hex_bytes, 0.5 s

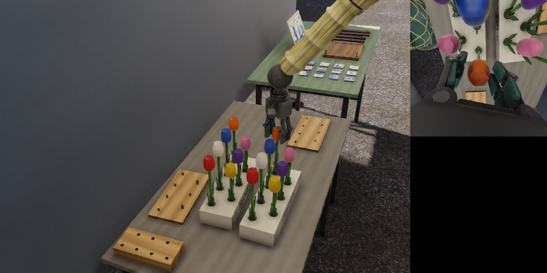R 222 807 1283, 0 100 0, -70 0 71, 56. Base. Camera 1043, -3 53 85, 100 5 0

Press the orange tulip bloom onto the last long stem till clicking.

8027FB695800800800802800800800
